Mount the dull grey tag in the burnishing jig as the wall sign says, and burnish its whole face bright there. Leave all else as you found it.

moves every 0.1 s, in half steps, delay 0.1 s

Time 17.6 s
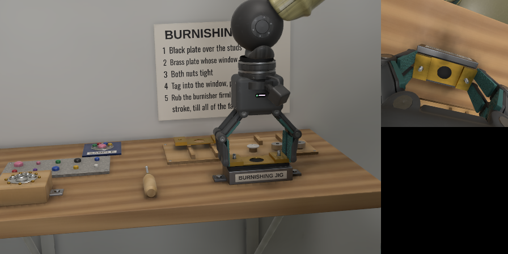C514 R529571486500600500401500488104e631448488

hold
hold
R500500500500500500510
R500500500500500500507
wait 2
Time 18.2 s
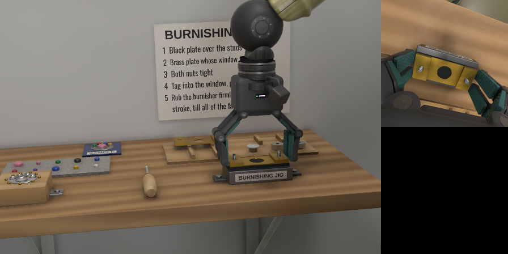C514 R529571486500600500401500488111e631448488

R500494500e507504504
R500478500e514500500
R501466504e521498496
R504464510e524498496
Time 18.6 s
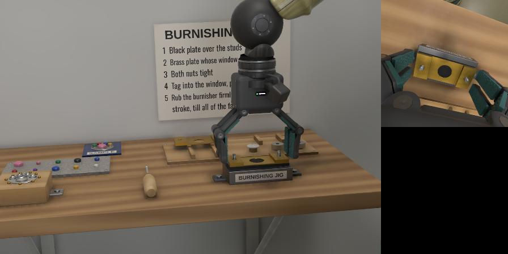C514 R529569486500600500401500488111e633448488

R507474521e525504503
R514486537e527508510
R522494554e532514516
R530496571e539520523
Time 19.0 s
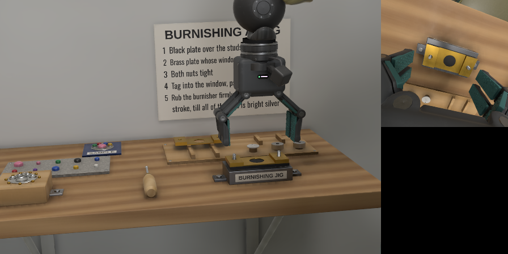C514 R531563491500600500401500488111e638449489

R535498584e544526527
R535498589e544528527
R535500584e538526524
R529504570e530520519
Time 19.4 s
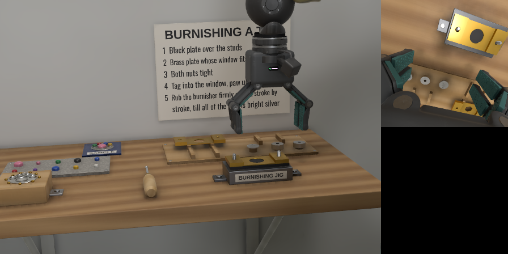C514 R538562508500600499401500488111e648454495

R521508553e517516514
R512514533e507512510
R505514517e501506507
R503508506
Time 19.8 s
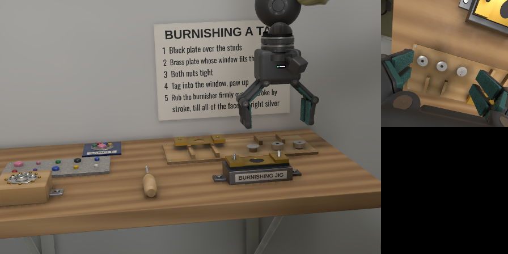C514 R543564520500600499401500488111e652458498

hold
hold
hold
R499504501500500500460
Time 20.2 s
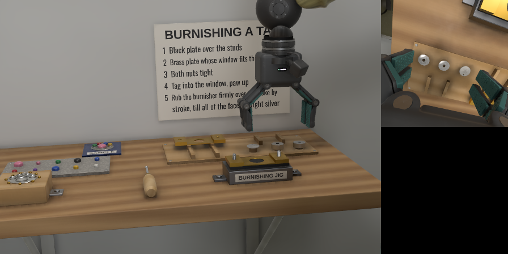C514 R544565521500600500401500488111e652459499

R499508501500500500460
R500512500500500500460
R500512500500500500460
R500512500500500500460
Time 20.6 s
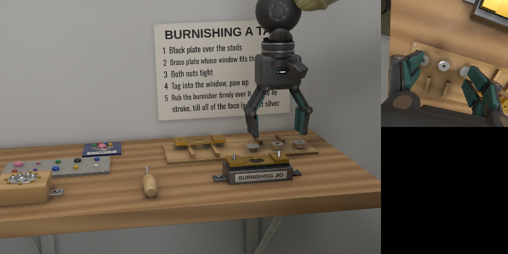C514 R544567521500600500401500488075e652459499

R500514500500500500474
R500516500
R499514501
R500512500
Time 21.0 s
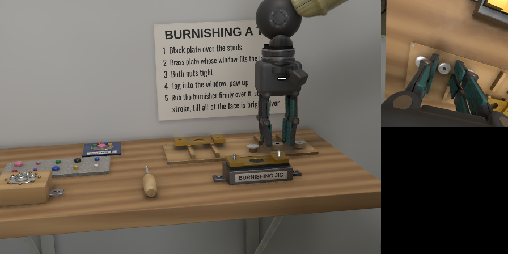C514 R544570522500600500401500488032e650459500

R499510499
R499506499
hold
hold
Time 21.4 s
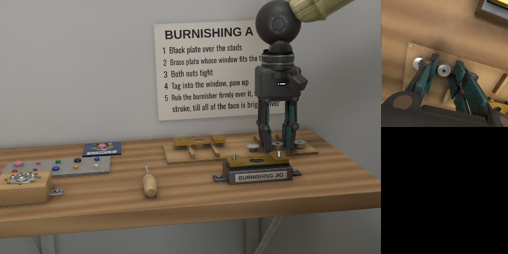C514 R544572522500600500401500488032e649460501

hold
R500500500500500500480
hold
hold
hold
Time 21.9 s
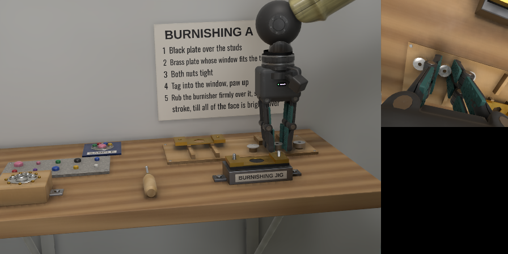C514 R544572522500600500401500488022e649460501

R499488499e507500499
R499468499e513496493
R500454497e516492487
R499448496e513488485
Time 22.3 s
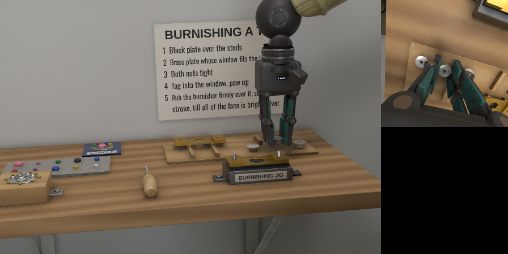C514 R544568522500600500401500488022e651460500

R493456490e504488484
R486468480e494486486
R476482464e482484487
R465492447e468480484
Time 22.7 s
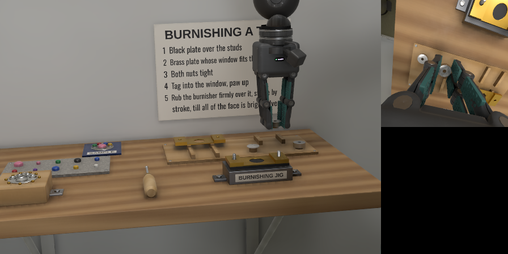C514 R541559518500600500401500488022e652457497

R457498433e456478481
R450496423e449476480
R446496419e444476477
R444498417e442476475
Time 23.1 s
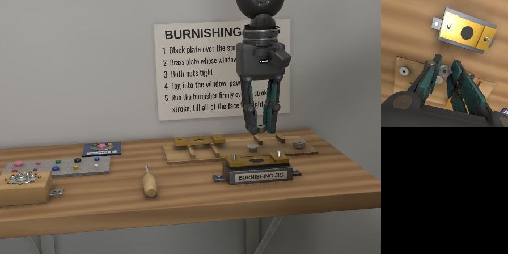C514 R532559503500600500401500488022e643452493

R448500422e444480477
R455502435e449484480
R468508450e461490485
R479514470e473498496
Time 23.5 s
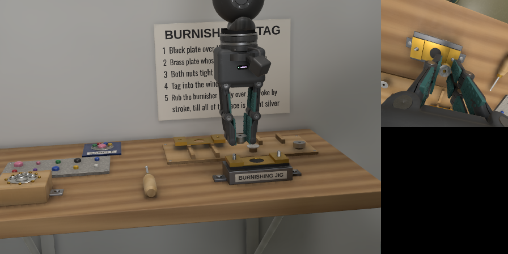C514 R521559488500600500401500488022e630447487

R490514484e484502501
Re496502501
R499500499
hold
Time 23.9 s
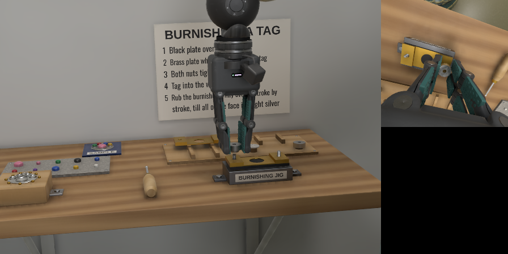C514 R519561485500600500401500488022e626446486

hold
hold
R500502503
R500506503
R500506500
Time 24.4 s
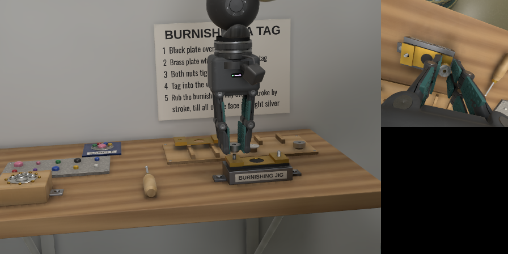C514 R519562485500600500401500488022e626446486

R499506499
R500506500
R500508500
R500510500
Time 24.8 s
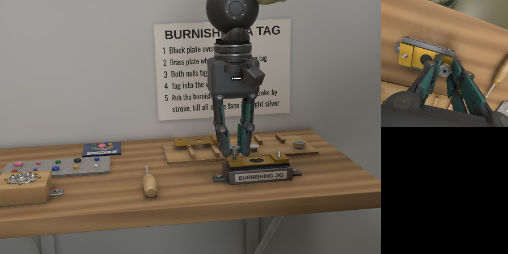C514 R519563485500600499401500488022e625447486

hold
hold
R499502501501524501500e493490484
R499502501501548499500
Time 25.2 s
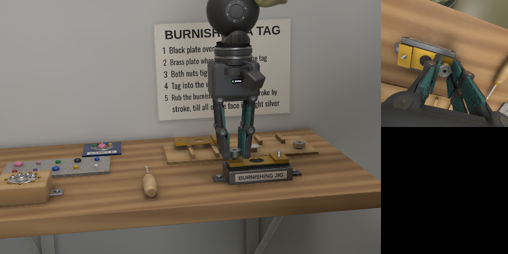C514 R519564485500600499400500490022e625447486

R499502501500562500500
R499502501500570500500e478468440
R499502501501574499500e472468438
R499502501501576499500
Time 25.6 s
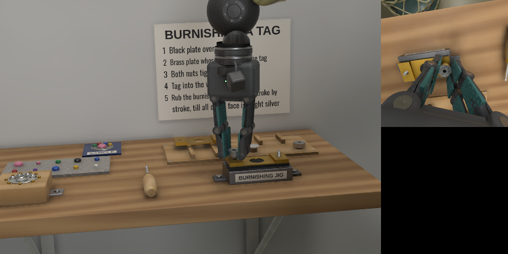C514 R519564485500600499407500537022e621441477

R499502501501576499500e467470432
R499502501501570499500
R497502503500542500500
R497500503503516500500
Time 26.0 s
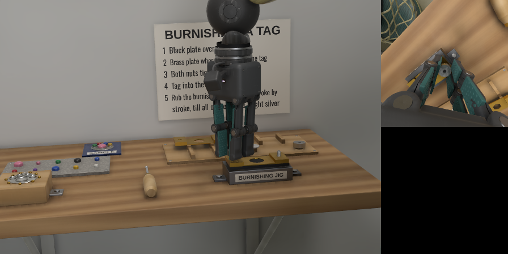C514 R519564485500600500437500578022e615435463

hold
hold
R500500500500500500500
hold
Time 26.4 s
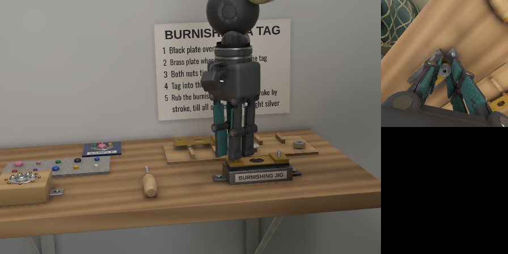C514 R519564485500600500440500580022e613434461

hold
hold
R499500501500478500510
R497502503501450501508
R499502501501422501500e533528571
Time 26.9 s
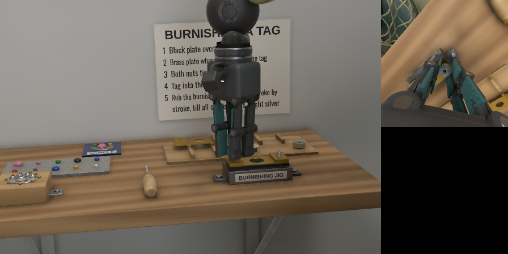C514 R519564485500600500435500576022e614435462

R500500500500402500500
R500500500500392500500e540548595
R500500500500390500500e536554594
R500500500501390499500e530556588
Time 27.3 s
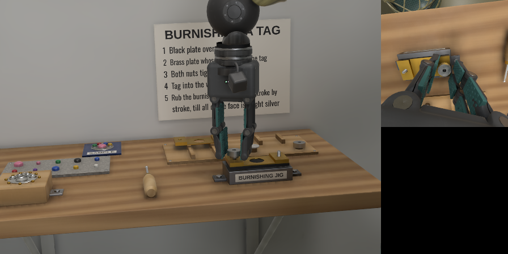C514 R519564485500600500401500517030e622443480

R500500500501392499500
R499500499500392500500e523560575
R499500499500390500500
R501502501500392500500e516562568
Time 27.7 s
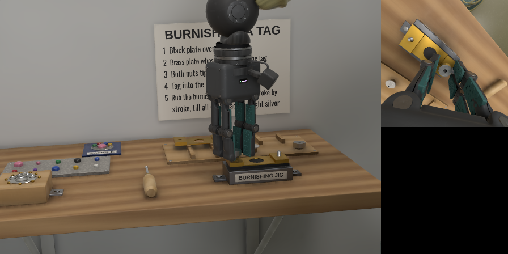C514 R519564485500600501421500438030e628455497

R499500499500390500500
R499500499500392500500e509558555
R500500500500392500500
R500500500500392500500e505556545
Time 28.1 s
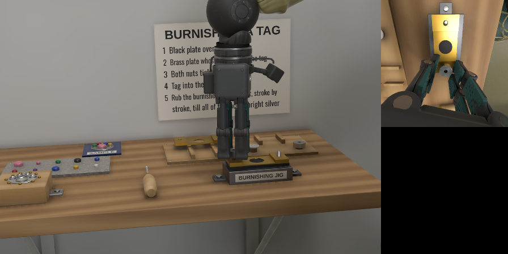C514 R519564485500600500493500400030e631468511

R500500500501390499500
R500502500501390499500e501552538
R499500499500390500500
R500500500500390500500e501550535
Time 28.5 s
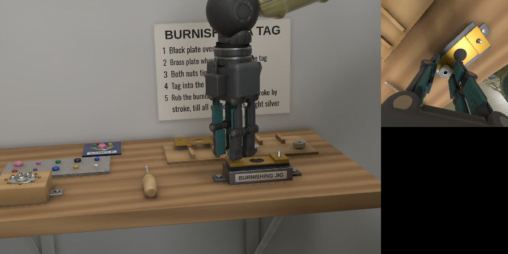C514 R519564485500600501568500427030e632479520

R500500500500390500500
R500502497500394500500e498546527
R499500499500396500500
R500500500500396500500e497542523
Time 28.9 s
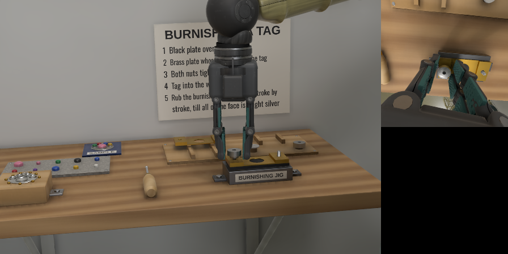C514 R519564485500600500600500501030e631490527

R500500500501394499500
R500502500501396499500e494538520
R499500499500398500500
R500500500500428500500e497530514
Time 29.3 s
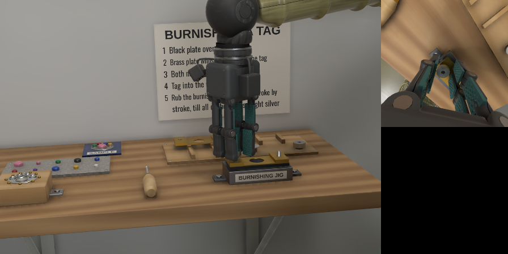C514 R519564485500600500569500572030e630498531

R500500500500470500500
hold
R499500499500500500500
R500498497500500500470
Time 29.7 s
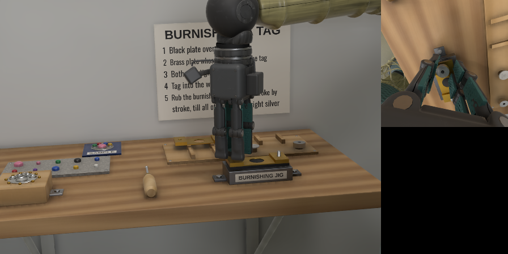C514 R519564485500600500543500591030e630502533

R500498500500516500500
R500500500500540500500
R500500503500568500500e506476489
R500500503500592500500
